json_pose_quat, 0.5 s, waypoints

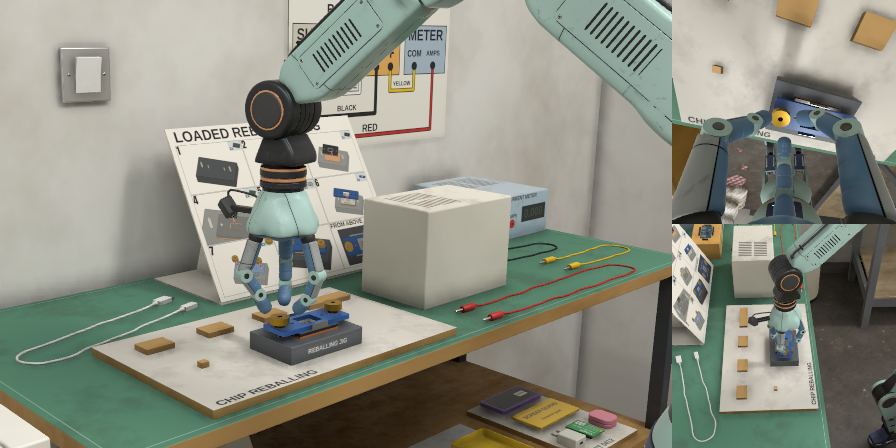R 552 -28 85, -1 0 -100, -55 -84 0, 32, tips 0 -24 146, 21 12 146, -21 12 146. Camera -38 959 445, 45 -87 -22, -88 -47 2
{"arm": {"position": [0.552, -0.028, 0.085], "rotation": [0.000, 0.958, -0.287, -0.003], "gripper": 0.032, "thumb": [0.000, -0.024, 0.146], "index": [0.021, 0.012, 0.146], "middle": [-0.021, 0.012, 0.146]}}

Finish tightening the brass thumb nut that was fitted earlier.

{"arm": {"position": [0.543, -0.054, 0.088], "rotation": [0.001, 0.990, 0.141, -0.002], "gripper": 0.034, "thumb": [0.000, -0.025, 0.146], "middle": [-0.021, 0.013, 0.146]}}
